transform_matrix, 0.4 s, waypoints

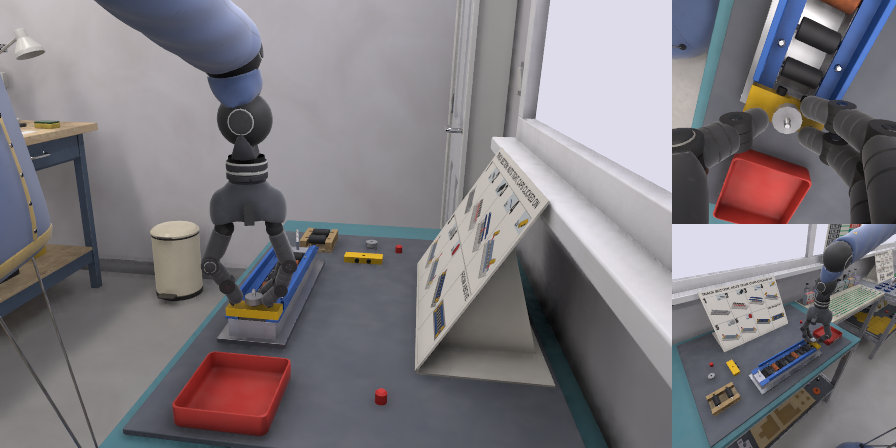R 599 -178 93, 0 0 -100, 100 10 0, 27, tips 0 -26 176, 15 24 178, -15 24 178. Base. Camera 665 -941 442, 8 95 -30, 100 -8 1
matrix: -0.096 0.995 0.001 0.599 0.995 0.096 0.002 -0.178 0.002 0.001 -1.000 0.093; gripper: 0.027; thumb: 0.000 -0.026 0.176; index: 0.015 0.024 0.178; middle: -0.015 0.024 0.178
base: 0.000 0.000 0.000

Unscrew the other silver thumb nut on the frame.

matrix: -0.227 0.974 0.000 0.599 0.974 0.227 0.004 -0.178 0.004 0.000 -1.000 0.093; gripper: 0.019; thumb: 0.000 -0.022 0.176; index: 0.015 0.020 0.178; middle: -0.015 0.019 0.178
